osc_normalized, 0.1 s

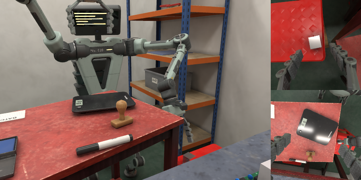R 533 -159 978, 0 0 -100, 0 100 0, 116. L 688 147 541, 45 6 -89, 15 -99 1, 72. Camera 1227 -346 978, -85 43 -28, 46 89 -2

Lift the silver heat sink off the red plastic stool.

[0.000, 0.000, 0.000, 0.000, 0.000, 0.000, -1.00, 0.014, 0.000, -0.037, 0.000, 0.000, 0.000, -0.24]
